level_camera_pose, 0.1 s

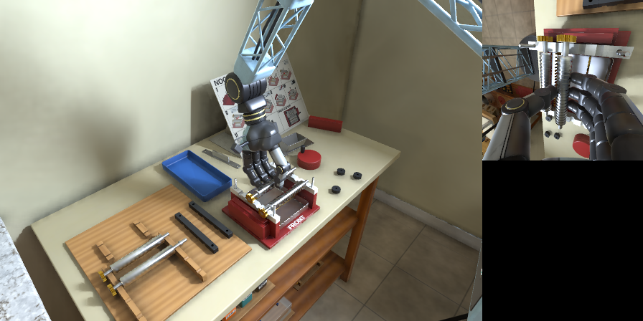R 73 584 708, 25 93 -27, -64 37 68, 19, tips 0 -22 175, 30 21 178, 0 20 178, -30 20 178. Base. Camera 697, -2 59 81, 100 3 0
R518646427525593473436537568019t500500500i500500500m500500500r500500500 B500500500

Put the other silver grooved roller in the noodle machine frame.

R519648427525593472436537567004t500520492i500488496m500487495r500489496
